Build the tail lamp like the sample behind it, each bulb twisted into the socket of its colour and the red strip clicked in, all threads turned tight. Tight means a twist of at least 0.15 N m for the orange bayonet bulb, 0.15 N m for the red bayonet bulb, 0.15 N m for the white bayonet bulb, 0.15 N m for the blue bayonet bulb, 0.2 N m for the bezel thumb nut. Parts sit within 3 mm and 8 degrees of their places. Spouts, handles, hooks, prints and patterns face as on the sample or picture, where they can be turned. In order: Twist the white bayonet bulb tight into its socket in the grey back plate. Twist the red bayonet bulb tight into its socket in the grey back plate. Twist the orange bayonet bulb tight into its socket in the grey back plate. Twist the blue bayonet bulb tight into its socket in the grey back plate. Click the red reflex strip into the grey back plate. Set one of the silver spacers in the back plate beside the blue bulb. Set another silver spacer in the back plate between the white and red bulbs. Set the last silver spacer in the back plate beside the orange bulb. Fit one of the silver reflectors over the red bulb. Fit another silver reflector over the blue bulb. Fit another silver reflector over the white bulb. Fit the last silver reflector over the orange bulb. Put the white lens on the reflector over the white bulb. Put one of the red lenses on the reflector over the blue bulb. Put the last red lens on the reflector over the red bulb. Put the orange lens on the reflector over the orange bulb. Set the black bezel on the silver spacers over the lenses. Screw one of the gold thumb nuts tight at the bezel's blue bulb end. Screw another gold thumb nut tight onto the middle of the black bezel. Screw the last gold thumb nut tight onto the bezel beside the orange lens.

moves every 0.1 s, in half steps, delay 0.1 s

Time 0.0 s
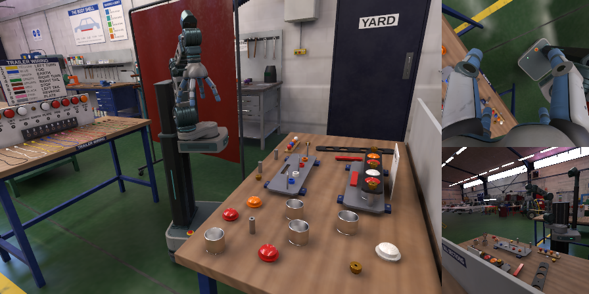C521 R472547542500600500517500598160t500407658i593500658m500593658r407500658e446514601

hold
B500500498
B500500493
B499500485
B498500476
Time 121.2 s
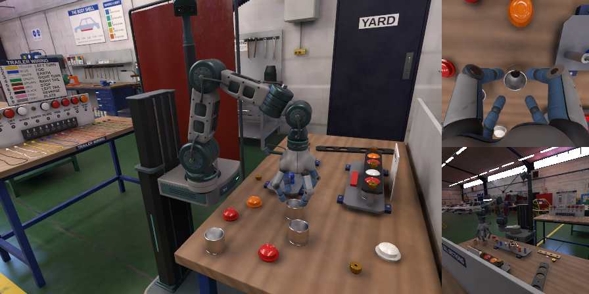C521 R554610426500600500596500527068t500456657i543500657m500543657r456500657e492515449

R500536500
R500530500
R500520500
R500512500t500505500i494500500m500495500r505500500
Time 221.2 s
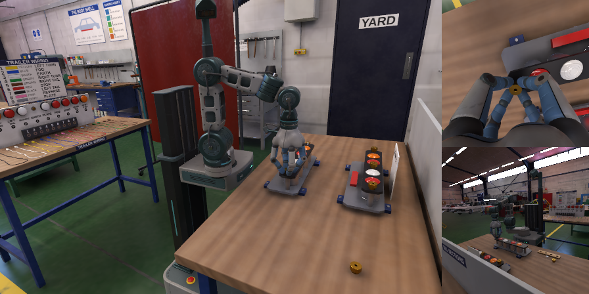C521 R556603461500600500599500489018t500482658i519500657m500519657r481500657e491514482

R502498499500614500500
R500498500500614500500
R499498498499616498500
R499498498500616500500
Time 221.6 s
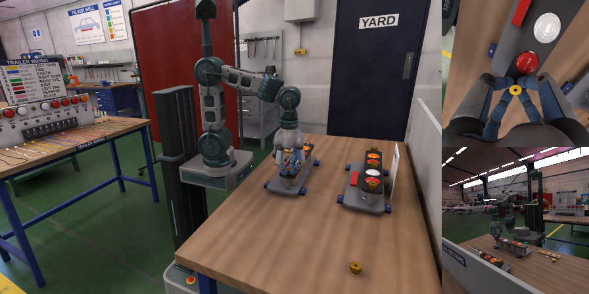C521 R556603461499600500559500419018t500482658i519500657m500519657r481500657e492514482

R499498498500614500500t500516492i478499488m500479488r522499488
R499498498500614500500
R499498498500616500500e497500499
R499498498500616500500
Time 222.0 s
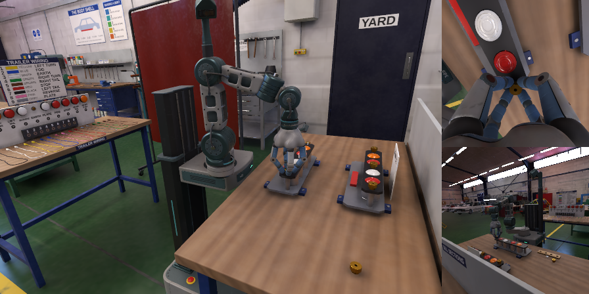C521 R556603461500600500479500402018t500482658i519500657m500519657r481500657e492514483

R499498498498614501500
R500498500498614501500
R497498499500614500500t500508497i489499495m500489495r512499495
R497498499500614500500t500499500i501500500m500499500r501500500
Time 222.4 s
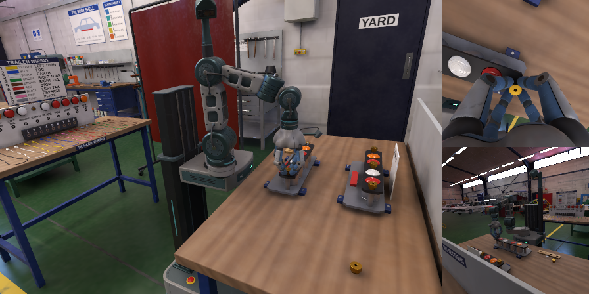C521 R556603461500600500413500450018t500482658i518500657m500519657r481500657e492514484

R498498501498590501500t500498500i502500500m500502500r498500500
R500498500498546501500t500496500i504500500m500504500r496500500
Rt500492499i508500499m500509499r492500499
Rt500492499i508500500m500509500r492500500
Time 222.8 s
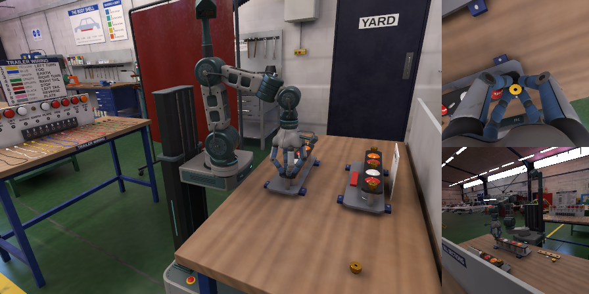C521 R556603461500600500400500510023t500479658i521500658m500521657r479500658e492514485

Rt500495499i505500500m500504500r496500500
Rt500498500r498500500
Rt500499500i501500500m500501500r499500500
R498498501m500501500
R498498501500472500500r499500500
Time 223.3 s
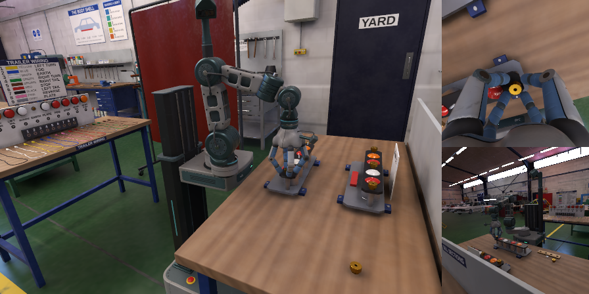C521 R556603461500600500400500510037t500472657i528500657m500528657r472500657e492514485

R500498500500426500500e497498488
R502500499500396500500
R500498500502388499500
R500498500502386499500
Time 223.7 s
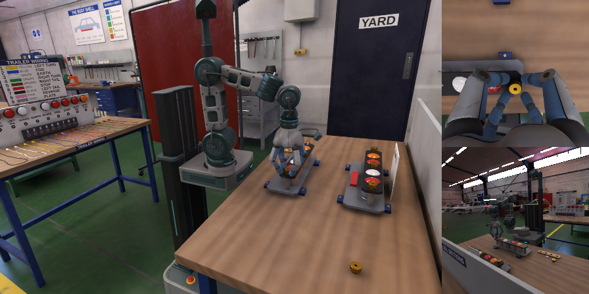C521 R556603461500600500406500466039t500471657i529500657m500529657r471500658e492514483

R500498500500386500500
R500500500500386500500
R500500500500386500500
R500500500500386500500
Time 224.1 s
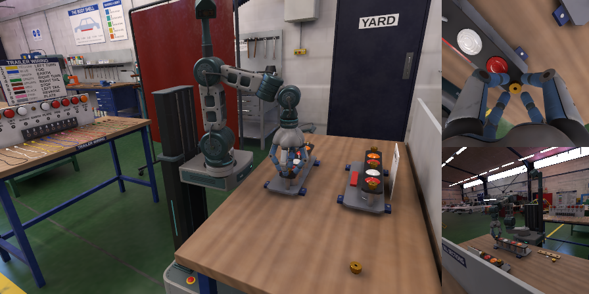C521 R556602461500600500462500407039t500471657i529500657m500529657r471500658e491514483

R500500500500386500500
R500500500500386500500
R500500500500386500500
R500500500500386500500
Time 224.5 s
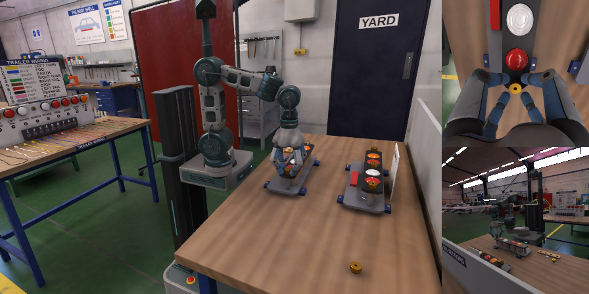C521 R556602461500600500543500410039t500471657i529500657m500529657r471500658e491514483

R500500500500386500500
R500500500500386500500
R500500500500386500500
R500500500500386500500
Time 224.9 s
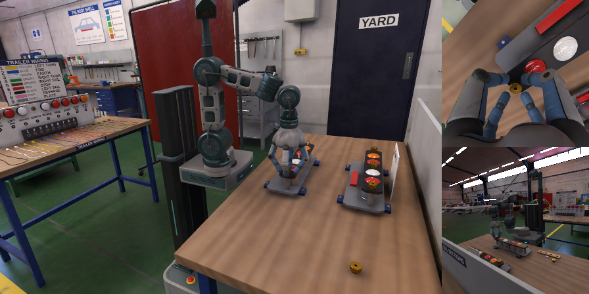C521 R556602461500600500596500471039t500471657i529500657m500529657r471500658e491514482

R500500500500386500500
R500500500500386500500
R500500500500386500500
R500500500500386500500
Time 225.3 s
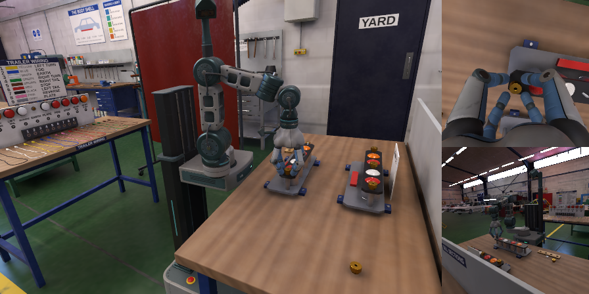C521 R556602461500600500586500552039t500471657i529500657m500529657r471500658e491514482

R500500500500386500500
R501500502500386500500
R501500502500386500500
R500502500499386498500
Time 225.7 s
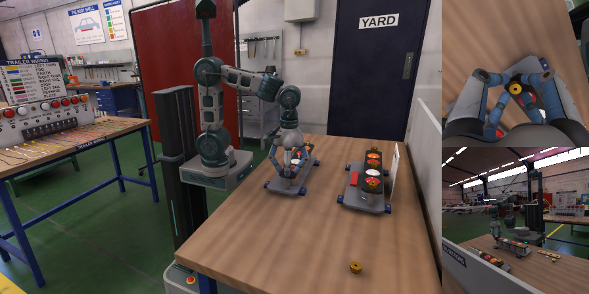C521 R556603461500600501519500598039t500471657i529500657m500529657r471500658e491514482

R499502498499386498500t500501500i499500500r501500500
R500502500500388500500t500504500i495500500m500496500r505500500
R500502500500388500500
R500500500500414500500t500504500i495500500m500496500r505500500
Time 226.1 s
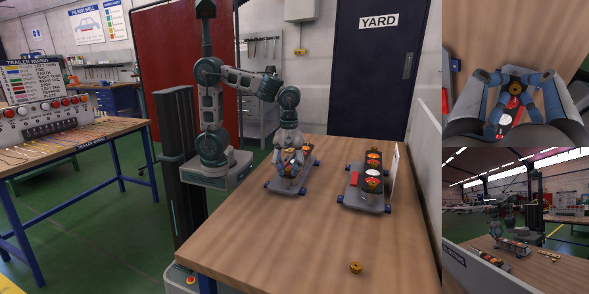C521 R556603461500600500440500580037t500472657i528500657m500529657r472500658e491514482

R500500500500458500500t500505500i495500500m500496500r505500500
R500500500i495500500m500496500r505500500
Rt500505500i495500500m500496500r505500500
Rt500505500i498500500m500496500r503500500
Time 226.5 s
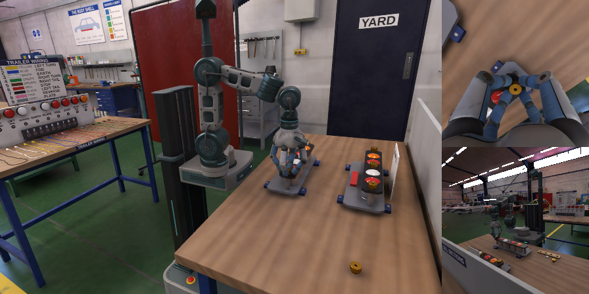C521 R556603461500600500414500551026t500478657i522500657m500523657r478500658e491514482

R500500500500530500500t500499500i501500500m500496501r500500499
R500500500500576500500t500501499i498500499m500500501r503500499
R500500500500606500500t500507497i489500495m500492496r511500495
R500500500500614500500t500513494i481500491m500484491r519500491
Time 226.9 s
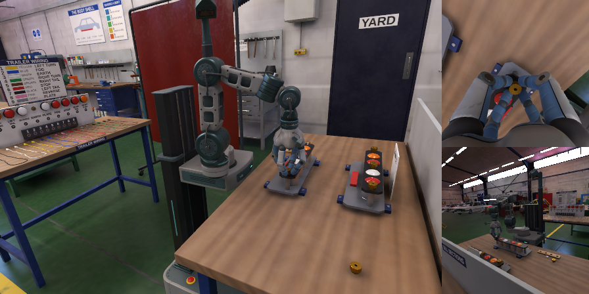C521 R556603461500600500430500571023t500479658i521500658m500521658r479500658e491514482

R500500500500614500500t500516492i477500487m500478487r524500487e497502495
R500498500500614500500t500514493
R498498501500614500500
R500498500501614502500i478500488
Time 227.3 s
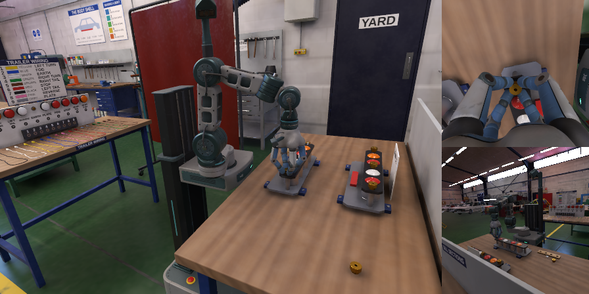C521 R556603461500600500505500600018t500482657i518500657m500519657r481500657e491514481

R500498500500614500500m500480489
R500498500500616500500
R500498500500616500500
R500498500500614500500
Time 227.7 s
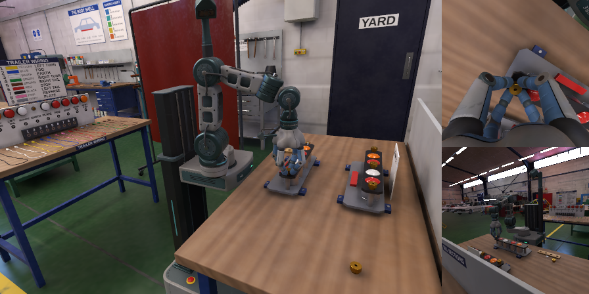C521 R556603461500600500578500563018t500482657i519500657m500519657r481500657e491514482

R500498500500614500500
R500498500500614500500
R500498500501614502500
R500498500500616500500
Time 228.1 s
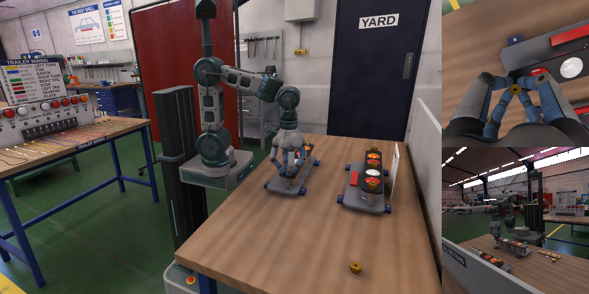C521 R556603461500600500599500485018t500482657i519500657m500519657r481500657e491514482

R500498500500616500500
R500498500500614500500
R500498500500614500500e498500496
R500498500500614500500
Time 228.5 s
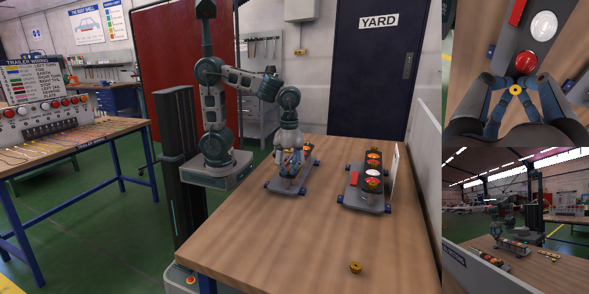C521 R556603461500600500555500416018t500481657i519500657m500519657r481500657e492514483

R500498500499614498500
R500498500500614500500
R500498500500616500500
R500498500500616500500
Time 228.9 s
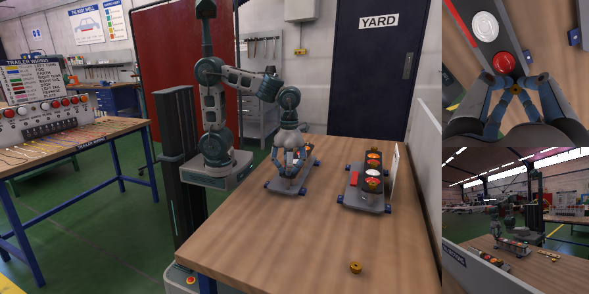C521 R556603461500600500475500403018t500481657i519500657m500519657r481500657e492514483

R500498500500614500500i478501488m500481490r523501487
R500498500500614500500i479501488m500482490r522501487
R500498500500614500500t500506497i490500495m500491496r511500495e498500501
R500498500498614501500t500499500i501500500m500501500r499500500
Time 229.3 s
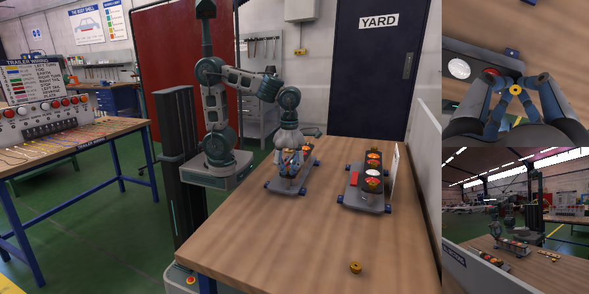C521 R556603461500600501411500454018t500482657i519500657m500519657r481500657e492514484

R498496501498586501500t500497500i502500500m500502500r498500500
R500498500500542500500t500496500i504500500m500504500r496500500
Rt500493500i507500500m500507500r492500500
Ri507500500m500507500
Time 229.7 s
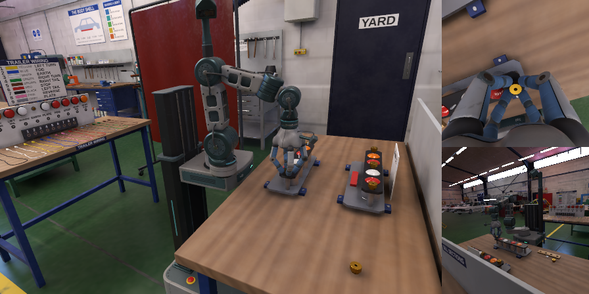C521 R556603461500600500401500512024t500478657i522500657m500522657r479500658e492514484

Ri505500500m500504500r495500500
Rm500502500
Rt500498500i502500500m500502500r498500500
R500498500
R500498500500470500500
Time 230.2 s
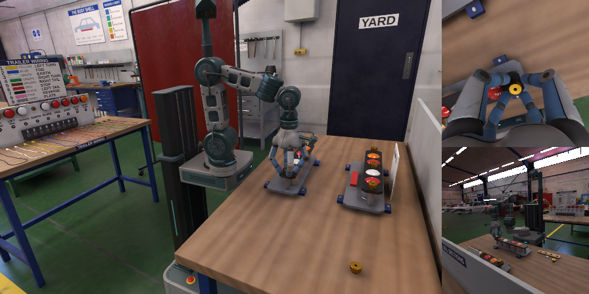C521 R556603461500600500401500512037t500472657i528500657m500528657r472500658e492514484

R500498500500426500500
R500498500500396500500
R500498500500386500500
R500498500500386500500
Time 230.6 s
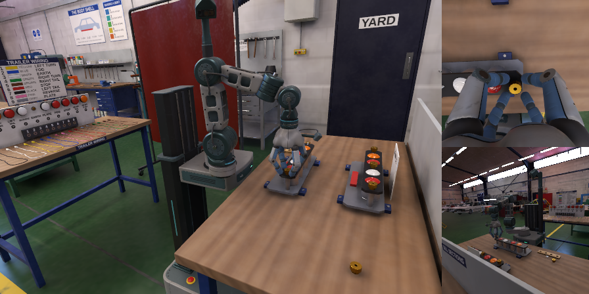C521 R556603461500600500405500468039t500471657i529500657m500529657r470500658e492514484

R500498500500386500500
R500500500500386500500
R498500501500386500500
R500500500500386500500
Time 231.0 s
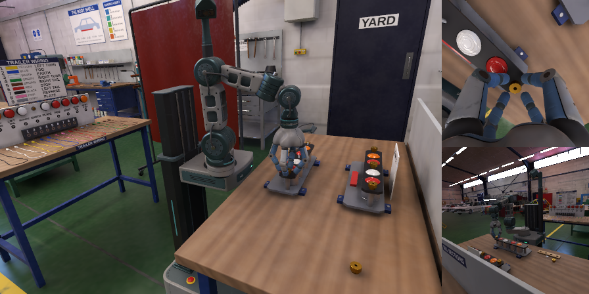C521 R556602461500600500461500408039t500471657i529500657m500529657r470500658e492514483

R500500500500386500500
R500500500500386500500
R500498500500386500500
R500500500500386500500
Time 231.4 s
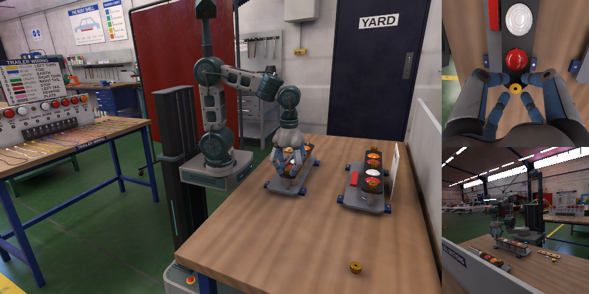C521 R556602461500600500542500409039t500471657i529500657m500529657r470500658e491514483

R500500500500384500500
R500500500500384500500
R500500500501386502500
R500500500501386502500
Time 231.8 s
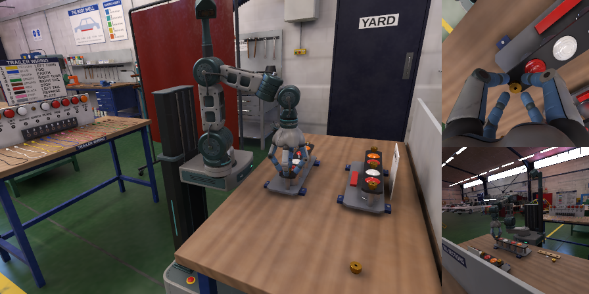C521 R556602461500600500596500471039t500471657i529500657m500529657r470500658e491514483

R500500500500386500500
R500500500499386498500
R500500500500386500500
R500500500500386500500
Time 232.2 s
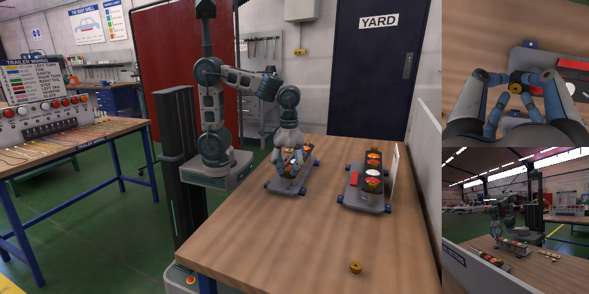C521 R556602461500600500586500551039t500471657i529500657m500529657r470500658e491514482

R500500500500386500500
R500500500500386500500
R500502500500386500500
R500502500500386500500
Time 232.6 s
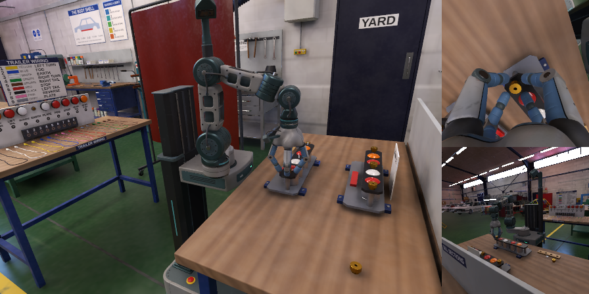C521 R556602461500600500520500598039t500471657i529500657m500529657r470500658e491514482

R500502500500386500500i499500500m500499500r502500499
R500502500500386500500t500504500i495500500m500495500r506500499
R500502500499386498500r505500500
R500500500499414498500t500504500i495500500m500495500r504500500
